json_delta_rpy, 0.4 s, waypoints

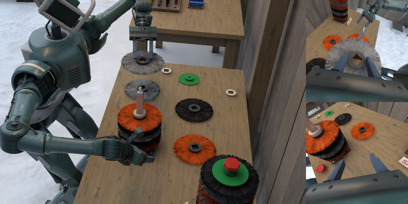R 506 -275 895, 25 70 -67, 94 -34 0, 74. L 371 81 1071, 27 -69 -67, -93 -38 1, 52. Base. Camera 849 -1239 1932, -24 75 -62, 94 33 3

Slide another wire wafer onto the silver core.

{"right": {"position": {"x": -0.1, "y": -0.1, "z": 0.0}}, "left": {"position": {"x": 44.3, "y": -144.1, "z": 14.4}, "rotation": {"roll": 0.1, "pitch": 0.3, "yaw": 22.4}, "grip": 0.38}, "base": {"forward": -0.1, "left": -0.2, "turn_left": 0.0}}
